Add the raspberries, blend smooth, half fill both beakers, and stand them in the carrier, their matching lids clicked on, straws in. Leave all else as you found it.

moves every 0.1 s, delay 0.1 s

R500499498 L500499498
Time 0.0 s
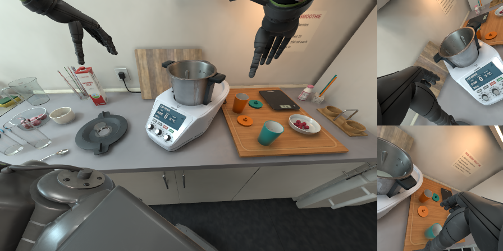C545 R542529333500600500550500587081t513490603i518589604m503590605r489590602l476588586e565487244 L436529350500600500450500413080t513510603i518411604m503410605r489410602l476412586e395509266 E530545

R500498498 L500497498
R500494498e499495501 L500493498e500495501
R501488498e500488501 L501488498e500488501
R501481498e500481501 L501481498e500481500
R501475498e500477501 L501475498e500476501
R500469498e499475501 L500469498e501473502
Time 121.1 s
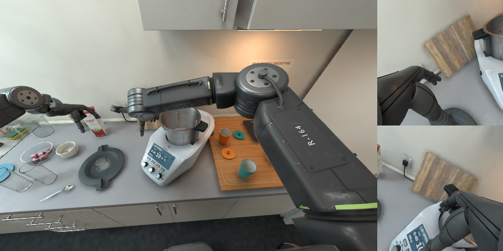C543 R455592348476597497507505600081t512492604i518586605m503587606r489587602l476586587e539534314 L394591352524597494493495400080t512508604i520414605m505413605r492466555l482467550e377550257 E493543

hold
hold
hold
hold
hold
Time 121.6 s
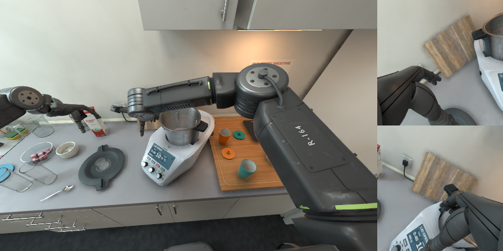C543 R455592348476597497507505600081t512492604i518586605m503587606r489587602l476586587e539534314 L395591352524597494493495400080t512508604i520414605m505413605r492466555l482467550e377550257 E493543

Lt500501500i499499500r500501505l500501502
Lt500502499i499498499m499498500r499496527l501503514
Lt500502499i498497499r497471544l498489534
Lm498498500r497453540l494460537
Lr498449519l493447521
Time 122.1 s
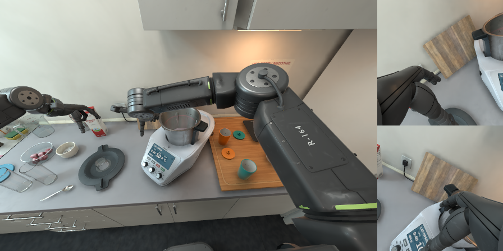C543 R455592348476597497507505600081t512492604i518586605m503587606r489587602l476586587e539534314 L395591352524597494493495400080t512510603i519414605m504412605r491462584l483469567e377550257 E493543

Lr501473503l496461504
Lm500499500r501485498l499479494
hold
Lt500501500r500496499l500495497 B501501495
Ll500498499 B502503484
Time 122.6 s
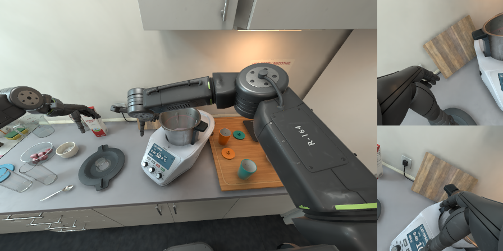C543 R455592348476597497507505600081t512492604i518586605m503587606r489587602l476586587e539534314 L395591352524597494493495400080t512509603i518411604m503410606r490411603l476414587e377550257 E493543

B504506469
B505508456
B507510444
L502499500 B508512435
B509513429
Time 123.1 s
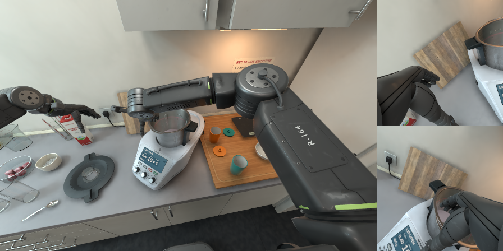C543 R455592349476597497507505600081t512492604i518586605m503587606r489587602l476586587e539534315 L395591352525597494493495400080t512511603i518411604m503410606r490410602l476412586e377550257 E493543

B510513427
B510513427
B509513430
B507512437
B506510447
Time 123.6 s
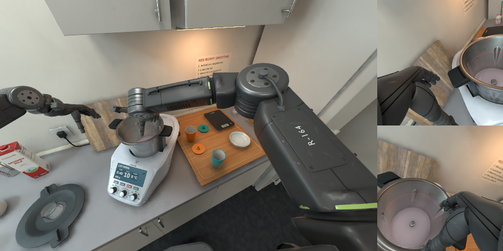C543 R455592348476597497507505600081t512492604i518586605m503587606r489587602l476586587e539534314 L395591352524597494493495400080t512511603i518411604m503410606r490410602l476412586e377550257 E493543

B505507459
B504505473
B502502487
hold
hold
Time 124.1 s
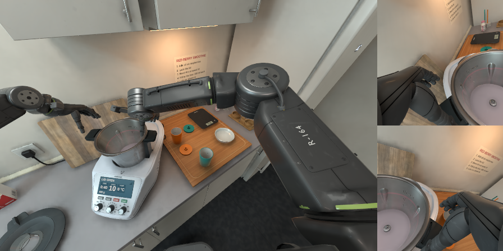C543 R455592348476597497507505600081t512492604i518586605m503587606r489587602l476586587e539534314 L395591352524597494493495400080t512511603i518411604m503410606r490410602l476412586e377550256 E493543

hold
hold
hold
R501507499500499500500 L502506498500499500500t500498501i500502501m500502500r500502500l500501500
R501514499500498500500 L502514495500498500500t500495502r500503500l500502501
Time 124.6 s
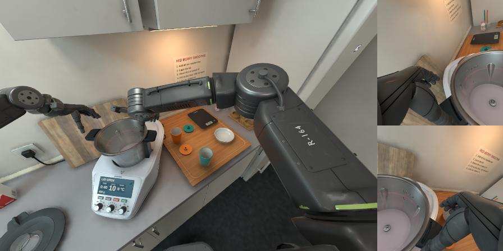C543 R455592349476597497507505600081t512492604i518586605m503587606r489587602l476586587e539534315 L395591352524597494493495400080t512511603i518411604m503410606r490410602l476412586e377550257 E493543

R501522498500497500500 L502523492500497501500t500483504i500508503m500505501l500501501
R501526498500496501500 L502528491499497501500t500497501i500502501m500501500
R501527498 L502528493t500503499m500501500
R501523499 L503524496500498500500i500497499
R501518499 L503518498500499500500
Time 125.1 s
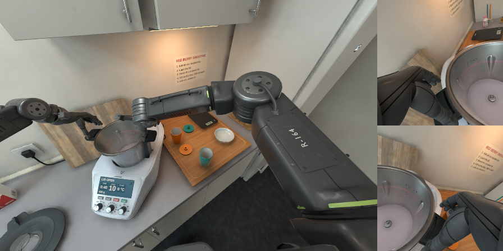C543 R455601348475597496503505600081t512492604i518586605m503587606r489587602l476586587e539540316 L395600350524597494497495400077t512503605i518415606m503413606r490413602l476414587e376553255 E493543

R501512499 L503513499
R500507498
Rt500504500i500497500m501498499r500498500 L503502499t500496500i500504500m500502499r500502500l500502501
R500500499t500506500i500495500m501493499r500492500l501496502 L503500498t500493500i500506500m500507499r500508500l500506503
R500499499t500506500i500495500m500495500r500490500l501493503 L504499498i500506500m500504500r500505500l500507503
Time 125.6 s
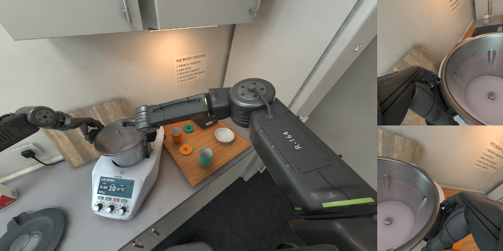C543 R454606348475597496502505600080t512493604i518585605m503586605r489587602l476586587e538543316 L396606350524597494498495400079t512507604i518415605m503414606r490414602l476415587e376554255 E493543

R500499499t500505500i500495500m500494500r500496500l501493503 Lt500494500i500505500m500506500r500504500l500502501
R500499499t500502500i500499500m500499500r500497500l500498501 L503499499t500494501m500502501r500504500l501502501
R500499499t500512501i500494501m500496500l500499501e495498499 L503499499t501483501i500508501m500505500r500507500l501504502
R499499499t501524499i500488501m500493500l500499501 L504499499t502473499i500513501m500507500
Rt502533496i500483500m500490500r500496500l500495502 Lt502475498
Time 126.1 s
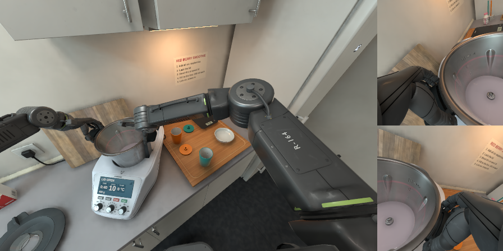C543 R454606348475597495502505600065t512501605i518579606m504579605r489578602l477580590e538543316 L396606350524597494498495400063t512498605i518423605m503422606r490423602l477421590e376554255 E493543

R499499501t503525498i500487500m500494500 L505499500t502484499i500509500m500503500l500502501
R498499501t503516499i500491500m500496500r500496500l500496501 L506499501t502487499
R496499501t503508500i500495500m500498500r500499500 L508499501t502488500i500507500
R494499500t504507500i500497500m500499500 L510499500t503490500i501505500m500502500
R493499500t505510500i501496500e491507499 L511499499t505487500i501506500
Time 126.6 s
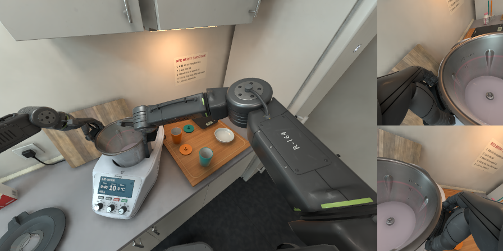C543 R453606349476597496503505600060t510503605i517576606m503576605r489574602l477574592e537543316 L397606350524597494498495400060t510497604i517424605m503424605r489424602l477425592e376554256 E493543

R494499499t507523499i501489500m500496500r500499500e493511500 L510500499t507474498i501512500m500504499r500503500
R495499499t508537494i502482499m500492499r500497500e495514501 L509499500t509461493i501519500m500508499r500504500l500501500
R495499499500499500500t509541492i502481499m500491499r500495500e496512500 L509499500t509460492r500505500
Rt507540492i502480499m501489499r501495500l500498500e496511500 Lt507459491i502521499m501510499l501502501e501498504
L510500500m501510499
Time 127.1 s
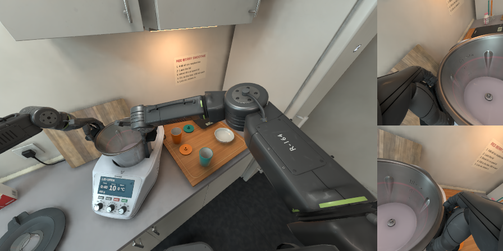C543 R451606349476597496503505600059t508504604i514575605m503575605r489574602l477574592e536546316 L398606350524597494499495400059t508497604i515425605m502425605r489425602l476424592e376554256 E493543

Rl500499500 Lr501505500
Rt508540491l500498500
L509500500
hold
hold
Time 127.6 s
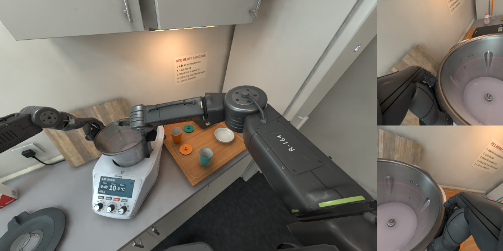C543 R451606349476597496504505600058t507504604i514574605m503575605r489574602l477572591e536547317 L399606350524597495499495400059t506496604i514425605m502425605r489425602l476424592e376554256 E493543

R497494499 L509495500
R497488499 L509488500
R497475499 L509476500
R497462498 L509462499
R498450496e496471495 L509449497
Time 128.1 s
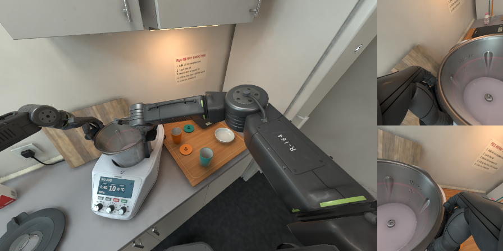C544 R452604348476597495504506600058t506504604i513574605m503575605r489574602l477572591e537546315 L399604349524597493499493400059t507496604i514425605m502424605r489425602l476424592e377553254 E493543

R499443496502498501500e497462492 L511443497502502500500
R504446501504498501500e500465493 L516445502504501500500
R511453509506497501500e508473495 L522453509506501500500
R521465520509496500500 L532464519509500501500
R530475529512496500500 L541474527512500501500
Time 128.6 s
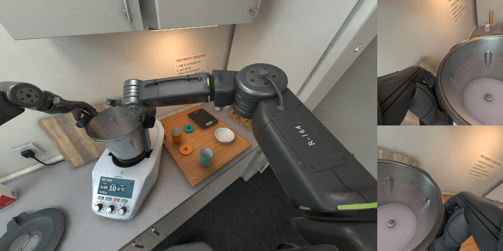C543 R453585350476597498504503600058t506504604i513574605m503575605r489574602l476573591e539533314 L401585351524597496500496400059t506496604i514425605m502424605r489425602l477424592e377548255 E493543

R539484536514495501500 L550483532515499501500
R544490539516495501500 L555488534517499501500e514494528
R546492540517495501500 L557491535518498501500
R546493540518495500500 L558492535518498501500
R545493540518495500500 L557492536518498500500
